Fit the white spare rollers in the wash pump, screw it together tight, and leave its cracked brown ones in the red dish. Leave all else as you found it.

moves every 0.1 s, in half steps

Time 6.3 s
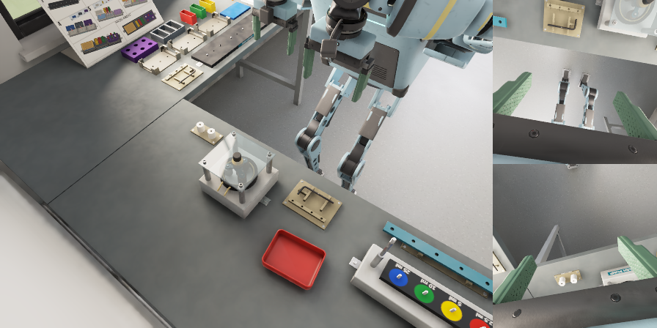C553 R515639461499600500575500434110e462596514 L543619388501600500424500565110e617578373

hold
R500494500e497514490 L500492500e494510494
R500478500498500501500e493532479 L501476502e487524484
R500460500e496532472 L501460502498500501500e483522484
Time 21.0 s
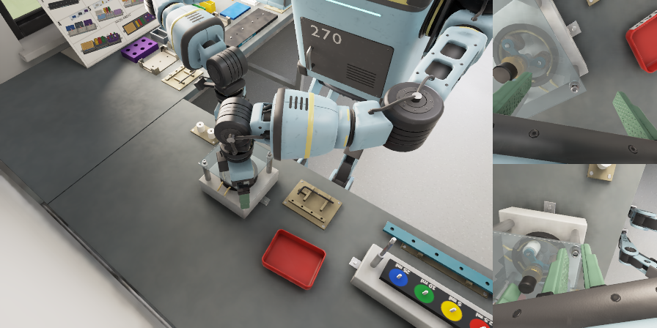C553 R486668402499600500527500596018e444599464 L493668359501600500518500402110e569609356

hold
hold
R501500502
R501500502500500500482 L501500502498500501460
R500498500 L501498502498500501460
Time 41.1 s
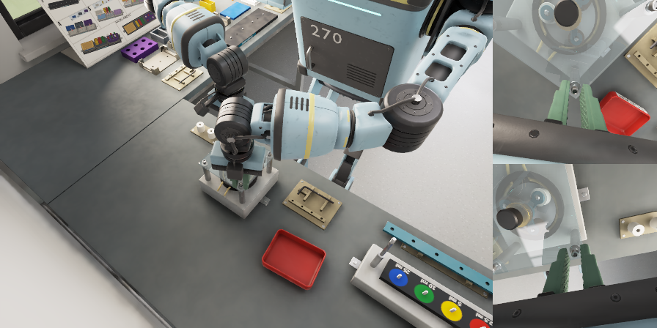C553 R486667402499600500428500569017e444597463 L493668359501600500595499470015e569610356

R500500500500612500500 L500500500500612500500e500492500
R500500500500612500500 L500500500500614500500
R500500500500612500500e500498500 L500498500500612500500
R500502500500594500484 L500502500500594500484
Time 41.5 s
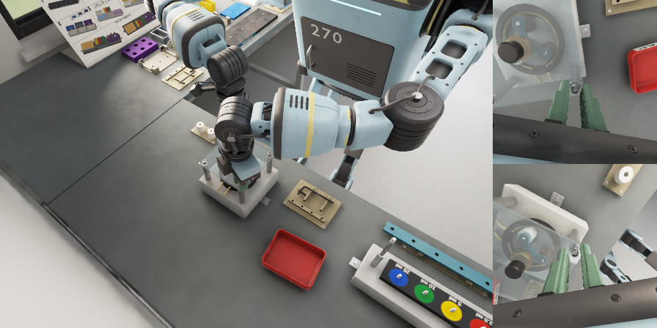C553 R486667402499600500505500600017e444598463 L493668359501600500540499408015e569609356

R500500500500550500500 L499500498500550500500
L500500500500514500500
R500500500500502500500
R500500500500482500500 L500500500500482500500
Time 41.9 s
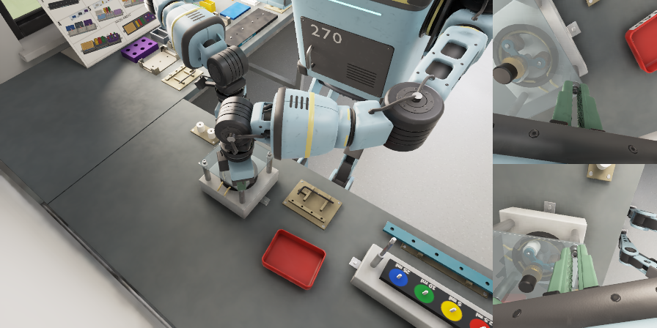C553 R486667402499600500527500596009e444598463 L493668359501600499518499402008e569609356

R500500500500438500500 L500500500500438500500
R500500500500402500500e500496500 L500500500500402500500e502498499
R500500500500390500500 L500500500500390500500
R500500500500388500500 L500500500500388500500
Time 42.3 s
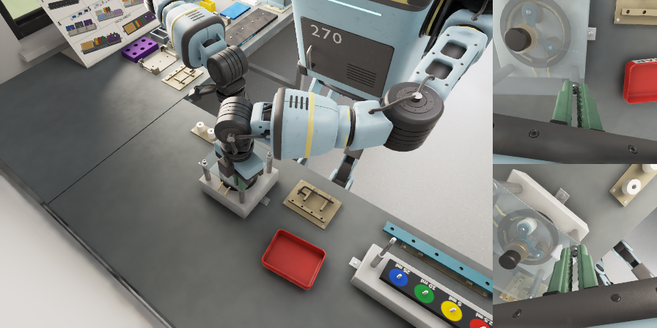C553 R486667402499600500465500594009e444598463 L493668359501600500573499432008e569609356

R500500500500388500500e500496500 L500500500500388500500
R500500500500388500500 L500500500500388500500
R500500500500388500500 L500500500500386500500e500500500
R500500500500386500500 L500500500500386500500
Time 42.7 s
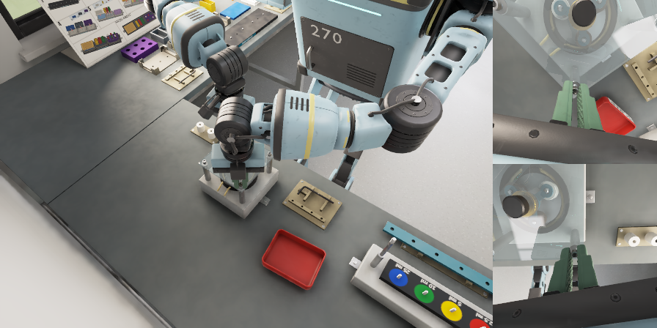C553 R486667402500600500406500535009e444597463 L493668359501600500599499511008e569610356

R500500500500386500500 L500500500500388500500
R500500500500388500500e503494496 L500500500500388500500
R500500500501388502500 L500500500500388500500
R500500500501388502500 L500500500500388500500e500500500
